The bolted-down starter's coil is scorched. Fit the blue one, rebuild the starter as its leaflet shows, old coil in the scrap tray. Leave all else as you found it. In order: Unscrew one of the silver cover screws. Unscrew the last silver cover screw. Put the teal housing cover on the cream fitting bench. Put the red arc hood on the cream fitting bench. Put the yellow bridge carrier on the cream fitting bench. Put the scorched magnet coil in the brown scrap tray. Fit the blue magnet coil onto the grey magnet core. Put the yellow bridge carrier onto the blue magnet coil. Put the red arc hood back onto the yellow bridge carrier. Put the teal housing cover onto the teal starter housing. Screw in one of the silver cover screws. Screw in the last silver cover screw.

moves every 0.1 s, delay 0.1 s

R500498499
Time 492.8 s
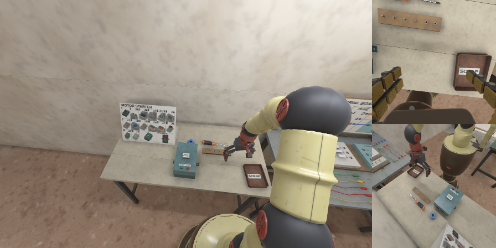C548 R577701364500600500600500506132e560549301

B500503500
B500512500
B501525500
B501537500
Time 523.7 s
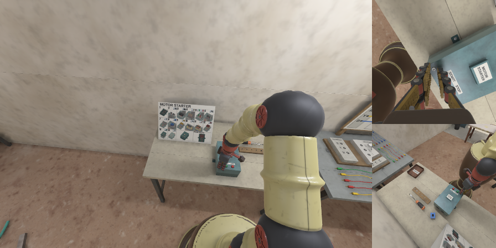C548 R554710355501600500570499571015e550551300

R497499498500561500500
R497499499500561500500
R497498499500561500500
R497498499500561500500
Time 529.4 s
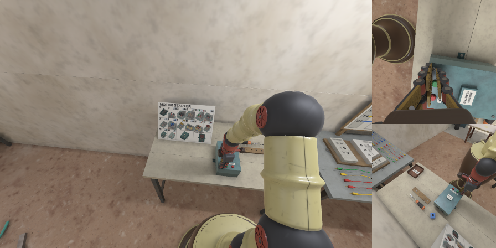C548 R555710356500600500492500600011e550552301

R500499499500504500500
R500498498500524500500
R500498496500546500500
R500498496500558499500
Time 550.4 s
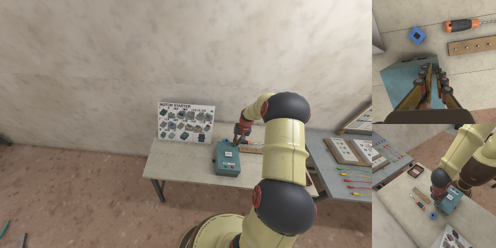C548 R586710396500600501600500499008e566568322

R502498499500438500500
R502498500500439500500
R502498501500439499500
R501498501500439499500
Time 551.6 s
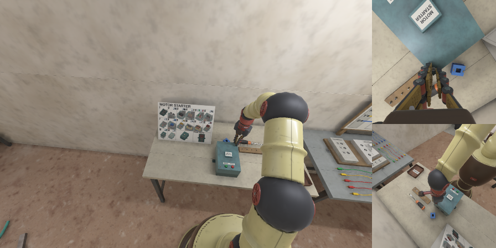C548 R587710399501600500422500563008e566569323

hold
hold
R499499498500500500510
R499499498500500500507
hold
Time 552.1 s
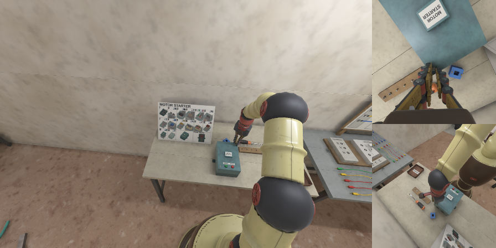C548 R587710399501600501420500560008e566569323

hold
hold
R500498500
R501498499500514500500
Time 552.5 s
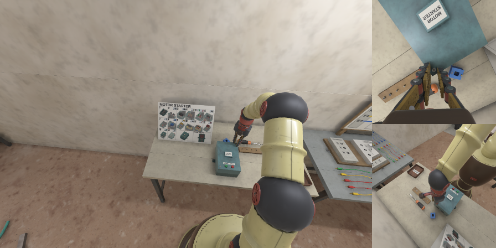C548 R587710399500600500420500560015e566569324

R501497498500536500500
R501497496500554500500
R501498495500560500500
R501499495500561500500
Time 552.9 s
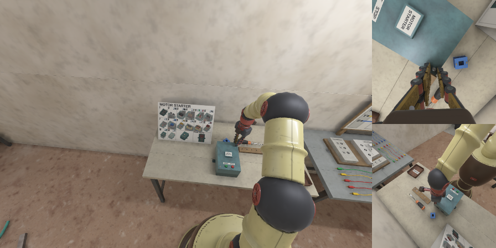C548 R588710398500600500473500596015e567569323

R500498496500561500500
R498498496500561499500
R497498496500561499500
R497498496501561499500
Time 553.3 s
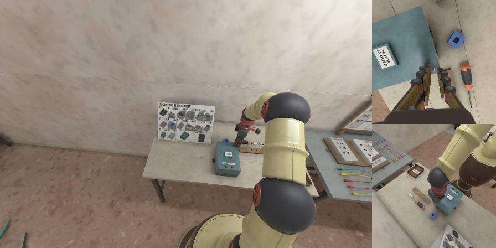C548 R587710396500600500555500583015e566568323

R497498497501562500500
R497498497500562500500
R496499498500561500500
R496499499500561500500
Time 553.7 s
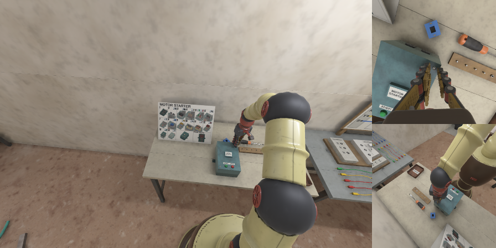C548 R586710396500600500599500511015e566568322

R496498499500561500500
R496498500500561500500
R496498501500561500500
R497499502500561500500
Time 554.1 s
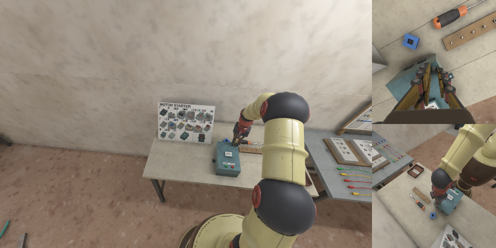C548 R585710396500600500573500432015e565568322

R498498502501561500500
R498498502501561499500
R499497502500561500500
R499498503500561500500
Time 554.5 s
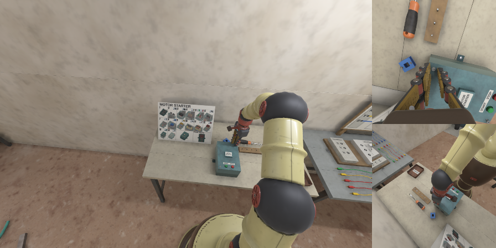C548 R584710397500600500495500400015e565568323

R501498503500561500500
R501499502500561499500
R502498501501561499500
R501498500501548500500
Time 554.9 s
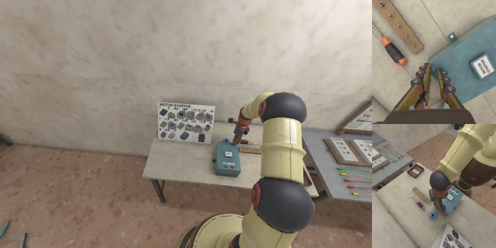C548 R585710399500600500421500439015e565569324

R501498500501526500500
R500499499500508500500
hold
hold
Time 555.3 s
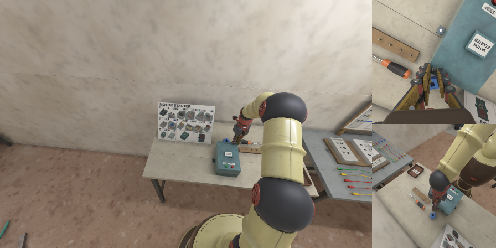C548 R585710399500600500409500459015e565569324

R499498499500499500485
R500498499
hold
hold
hold
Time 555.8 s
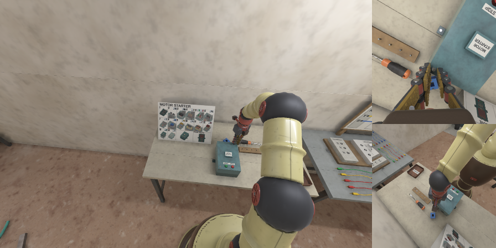C548 R586710399500600500409500458009e566569324

hold
hold
hold
R498498499500487500500
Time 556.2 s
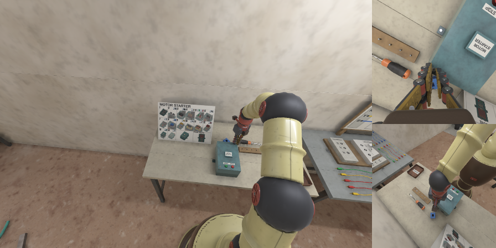C548 R586710399500600500409500458008e566569324

R497498498500464500500
R497498497500447500500
R497498496500440500500
R498498496500439501500
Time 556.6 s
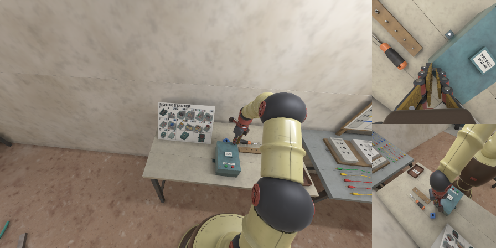C548 R585710399501600500443500418008e565569323

R498498495499439501500
R499498495499439501500
R500498495500439500500
R500498495500439500500
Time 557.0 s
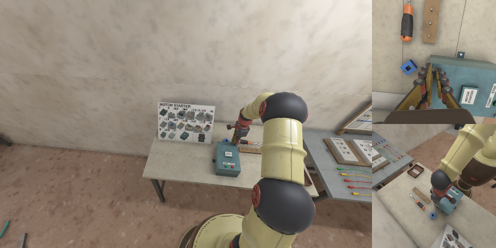C548 R585710397500600500526500403008e565568322

R501498496500439500500
R502498496499438500500
R502498497499438500500
R502498497499439500500
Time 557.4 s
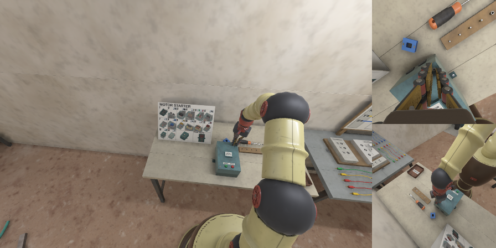C548 R585710396500600501591500458008e566568322

R502498498500439500500
R502498499500439500500
R502498500500439500500
R502498500500439500500
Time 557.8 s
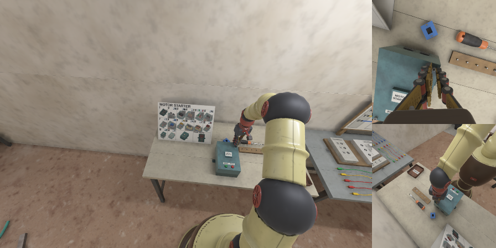C548 R587710396500600500591500541008e566568322

R502498501500439500500
R501498501500439500500
R500498502500438500500
R500498502501438500500
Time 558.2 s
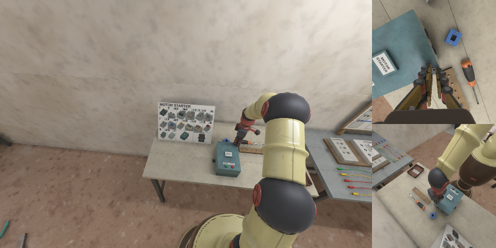C548 R588710397500600500528500596008e567569323

R499498502501439500500
R498498502501439500500
R498498502500439500500
R498498501500452500500
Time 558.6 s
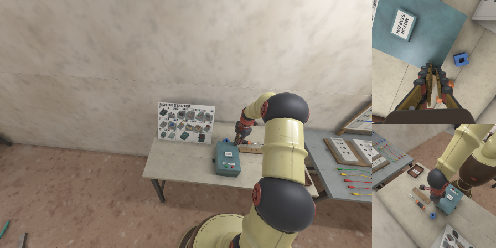C548 R587710398500600500444500583008e566569323

R499498500500475500500
R499498499
hold
hold
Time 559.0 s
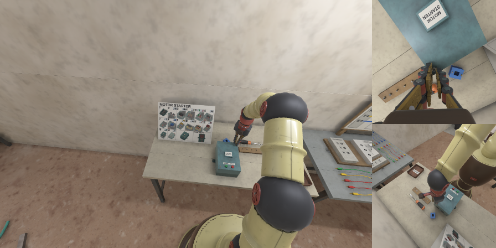C548 R587710399500600500421500561008e566569324

R500498499500500500510
R500498499500500500507
hold
hold
hold
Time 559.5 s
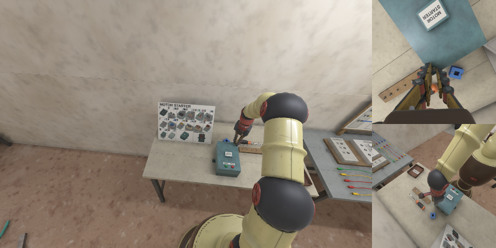C548 R587710399500600500421500561015e566569324

hold
R499498498500513500500
R500498497501536500500
R501498497501553500500
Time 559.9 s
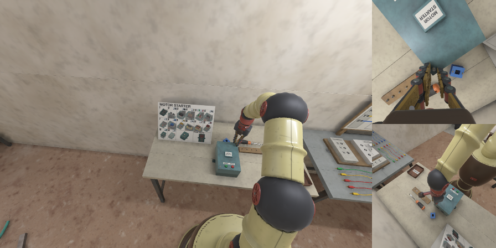C548 R587710399500600500436500576015e566569323

R501498496500560500500
R501498496500561500500
R500498495500561499500
R499498495500561499500
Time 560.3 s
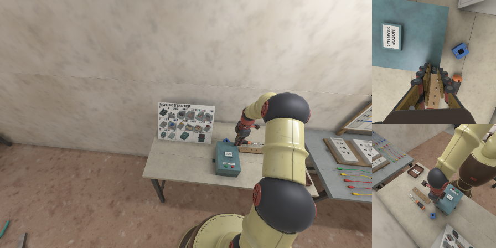C548 R588710397500600500515500599015e567569323

R497498496500561500500
R497498496500561500500
R497498497500561500500
R496499497500561500500
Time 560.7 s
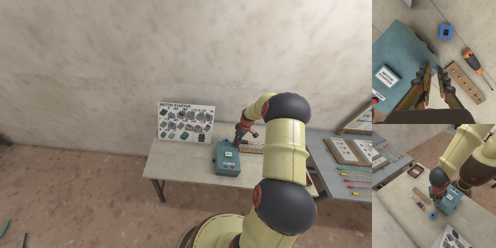C548 R587710396500600500585500552015e566568322

R496499498500562500500
R496499498500562500500
R496498500500561500500
R496498500500561500500
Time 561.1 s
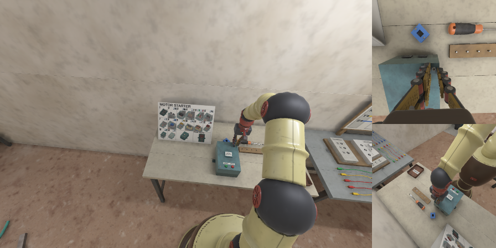C548 R586710396500600500595500469015e566568322

R496498501500561500500
R497498501500561500500
R497499502500561500500
R498499502500561499500
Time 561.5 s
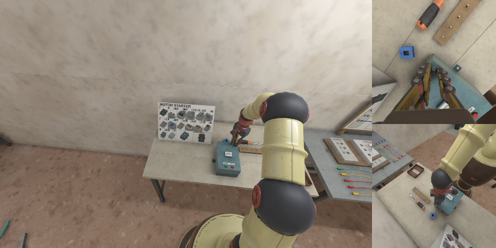C548 R585710397500600500538500407015e565568323

R499498503500561499500
R500497503500561500500
R501498503501561500500
R502499501500561500500
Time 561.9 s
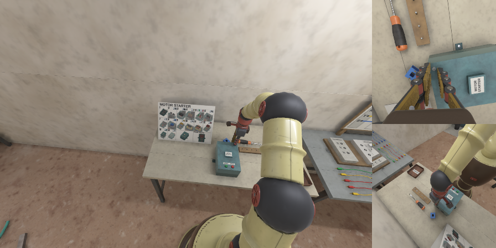C548 R585710398500600500454500411015e565569323

R502498501500561500500
R501498501500548499500
R500498500500525499500
hold
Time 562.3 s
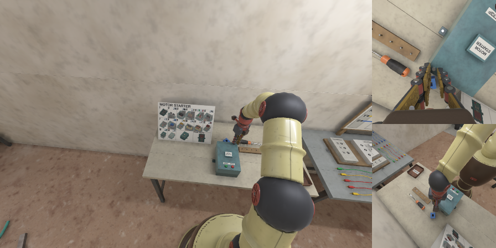C548 R585710399500600499410500457015e565569324

R500498499501501500500
hold
hold
R499498499500500500485
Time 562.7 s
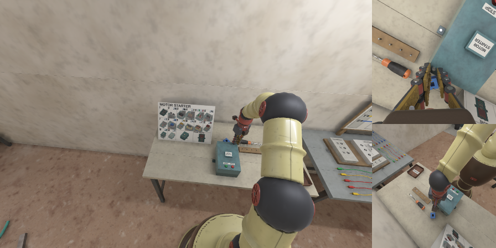C548 R585710399500600500409500458015e565569324

R499499499
hold
hold
hold
hold
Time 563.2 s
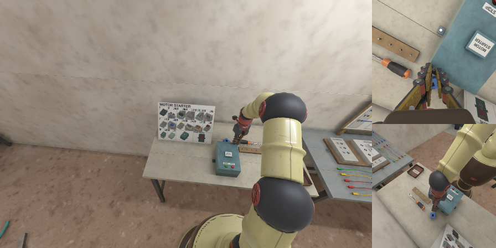C548 R585710399500600500409500458008e565569324

hold
hold
R499498498500487500500
R498498497500464500500
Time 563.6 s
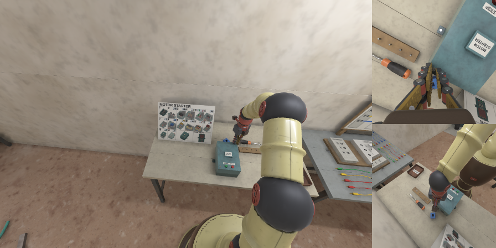C548 R585710399500600500412500453007e565569324

R497498497500446500500
R497498496500440500500
R498498495500439500500
R499498495500439501500
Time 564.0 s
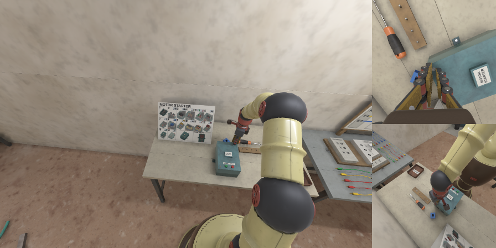C548 R585710398500600501473501404007e565569323

R500498495499439501500
R500498495499439500500
R501498495500438499500
R502498496500438500500
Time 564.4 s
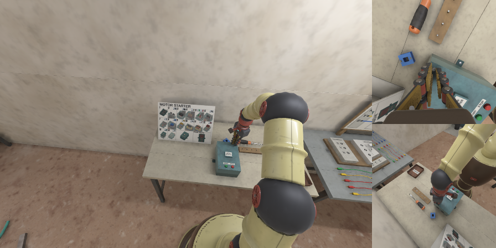C548 R585710397500600501556501417007e565568322

R502498496499439500500
R503498497499439500500
R503498498500439500500
R503498498500439500500
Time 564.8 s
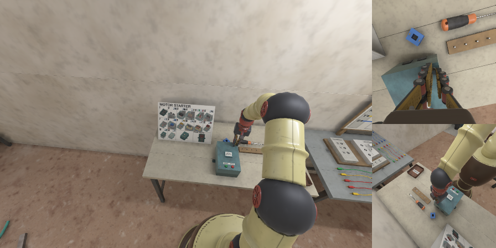C548 R586710396499600500599501489007e566568322

R503498499500439500500
R503498500500439500500
R502498501500439500500
R502498501501439499500
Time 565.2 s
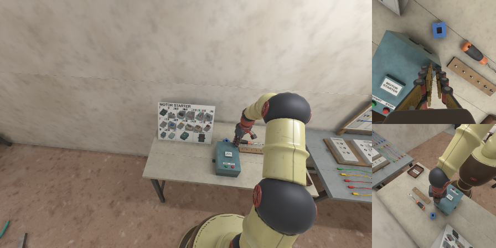C548 R587710396499600500573501568007e567569322

R501498502501438500500
R500498502500438500500
R500498502500439500500
R499498502501439500500
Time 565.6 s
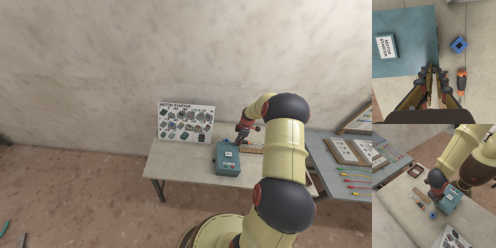C548 R588710398500600500495500600007e567569323

R498498502501439500500
R497498502500439500500
R498498501500452500500
R498498500500475500500
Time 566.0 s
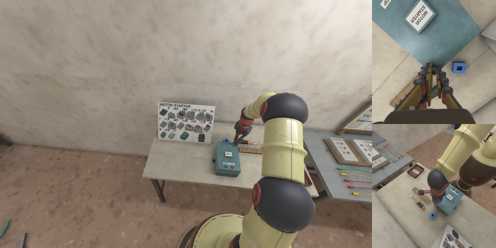C548 R587710399500600500424501565007e566570324

hold
hold
R500498499500500501510
R500498499500500501507
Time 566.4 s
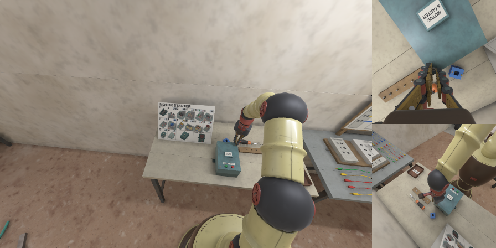C548 R587710399500600500420500560007e566570324

hold
hold
hold
hold
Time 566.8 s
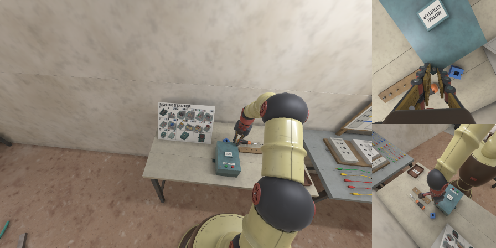C548 R587710399500600500420500560015e567570324

R499498499501504499500
R500498498501524499500
R501498496500546500500
R501498495500558500500
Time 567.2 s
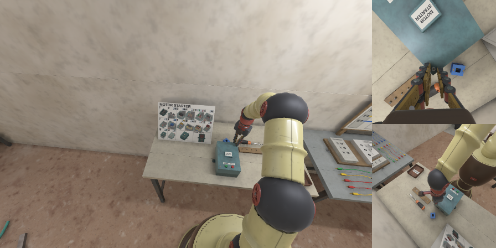C548 R588710399500600500443500582014e567569323

R501498495500561500500
R499498496500561500500
R499498496500561500500
R498498496500561499500
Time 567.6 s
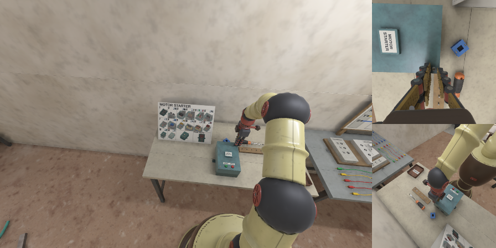C548 R588710397500600500526500597014e567569323

R498498495500561499500
R497498496500561500500
R496499497500562500500
R496499498500562500500
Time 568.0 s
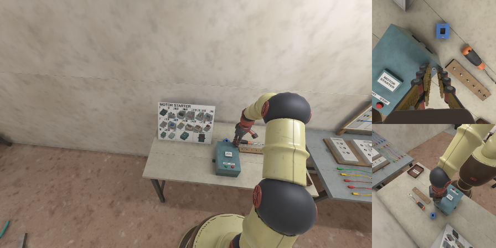C548 R587710396500600500590500543014e566568322

R496499498500561500500
R496498499500561500500
R496498499500561500500
R496498501500561500500
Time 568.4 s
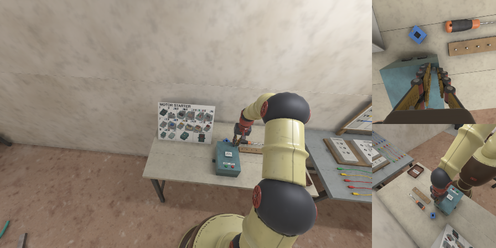C548 R585710396500600500591500459014e565568322

R497498501500561500500
R497499502500561500500
R498499502500561500500
R499498503500561499500
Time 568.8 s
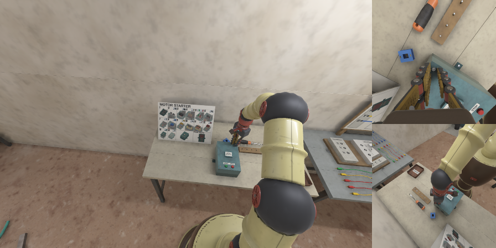C548 R585710397500600500528500404014e565569323

R499497503500562499500
R500498502500562500500
R501499502501561500500
R502498502501561499500
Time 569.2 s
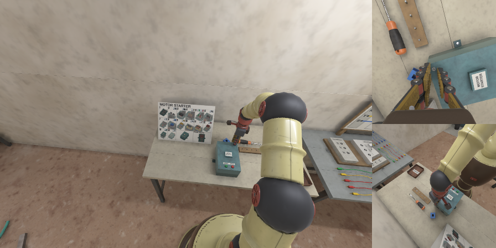C548 R585710399500600500444500417014e565569323

R502498501500557499500
R501498500500537500500
R500498499500515500500
hold
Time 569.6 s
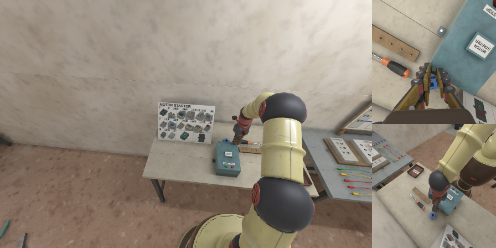C548 R586710399500600500409500458014e565569324

R499498499
R499499499500500500486
hold
hold
hold
